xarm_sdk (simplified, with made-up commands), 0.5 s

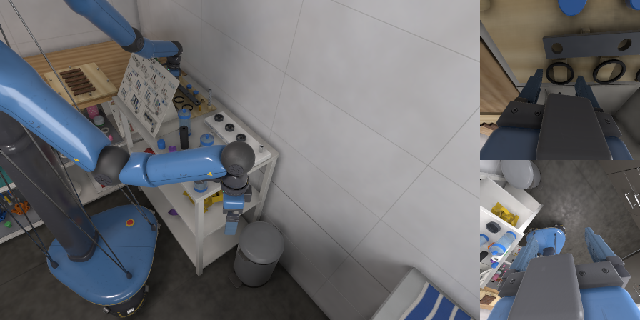R 591 -300 270, 0 0 -100, 0 -100 0, 94. L 288 655 44, -16 -7 -98, 38 -93 0, 66. Base. Camera 534 -723 931, 10 69 -72, 99 -4 11
right.set_servo_cartesian([591.4, -299.8, 269.7, 180.0, 0.0, 0.0])
right.set_gripper_position(850)
left.set_servo_cartesian([287.5, 655.1, 44.0, 179.9, 10.3, 22.2])
left.set_gripper_position(597)
base.move(0.0, 0.0, 0.0)

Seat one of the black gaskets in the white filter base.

left.set_servo_cartesian([286.5, 654.9, 28.7, 180.4, 10.5, 22.3])
left.set_gripper_position(407)
